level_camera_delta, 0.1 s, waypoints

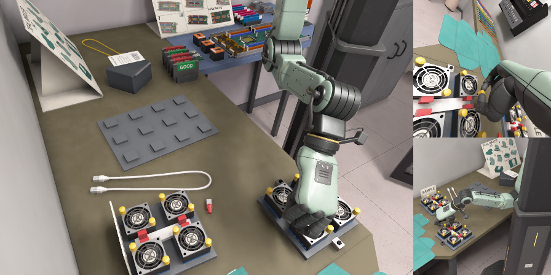R 217 536 321, -26 97 1, -5 0 -100, 1, tips 22 41 128, 24 68 130, 8 54 76, -13 52 68. Base. Camera 594, 4 69 73, 100 -5 0

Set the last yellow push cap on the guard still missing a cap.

R498506498500500500499t501504498i501497498m500500500r500500500 B500500500
